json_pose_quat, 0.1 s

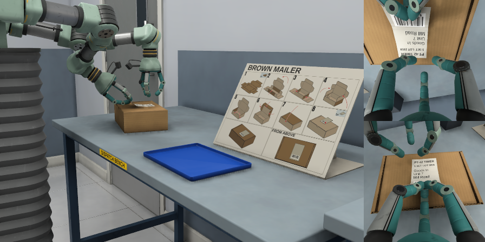R 548 56 910, 76 -20 -61, -52 -76 -39, 0, tips 0 -7 146, 6 2 146, -7 4 145. L 651 63 929, 0 0 -100, -34 94 0, 37, tips 0 27 147, 23 -14 146, -23 -14 146. Base. Camera 38 -1388 1125, 46 87 -20, 89 -46 0
{"right": {"position": [0.548, 0.056, 0.910], "rotation": [0.058, -0.831, 0.342, -0.435], "gripper": 0.000, "thumb": [0.000, -0.007, 0.146], "index": [0.006, 0.002, 0.146], "middle": [-0.007, 0.004, 0.145]}, "left": {"position": [0.651, 0.063, 0.929], "rotation": [0.001, 0.173, -0.985, 0.001], "gripper": 0.037, "thumb": [0.000, 0.027, 0.147], "index": [0.023, -0.014, 0.146], "middle": [-0.023, -0.014, 0.146]}, "base": [0.000, 0.000, 0.000]}

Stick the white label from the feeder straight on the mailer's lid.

{"right": {"thumb": [0.000, 0.001, 0.142], "index": [-0.006, -0.003, 0.139], "middle": [0.003, -0.002, 0.140]}, "left": {"position": [0.650, 0.053, 0.922], "gripper": 0.038, "index": [0.024, -0.013, 0.146]}}
